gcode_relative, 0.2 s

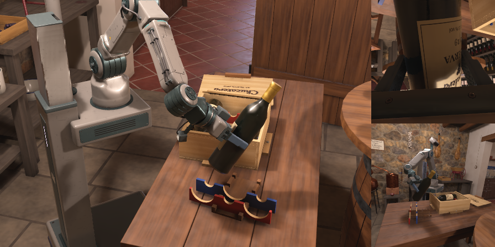R 221 -606 214, 74 -16 -66, 20 98 0, 73. Base. Camera -449 -1513 913, 42 76 -50, 87 -48 0

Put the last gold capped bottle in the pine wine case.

G91 G1 X16.5 Y30.9 Z4.7 A1.0 B5.7 C5.7 S62.5
